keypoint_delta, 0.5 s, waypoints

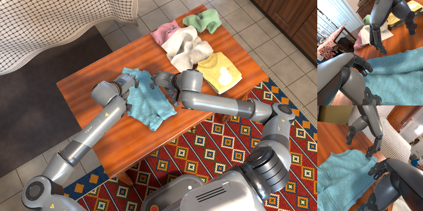R 10 990 446, 0 100 0, -80 0 60, 78, tips 17 -1 124, 28 94 125, 6 94 125, -17 94 121. L -130 991 440, 1 100 2, -43 2 -90, 61, tips 17 -8 124, 27 -86 125, 6 -86 125, -16 -86 121. Base. Camera 1834, -1 93 36, 100 1 0

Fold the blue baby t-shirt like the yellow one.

R495506515493500477508499527t500495500i500505500m500506500r500506500 L501507488506499489495501505t500503500i500497500m500497500r500497500
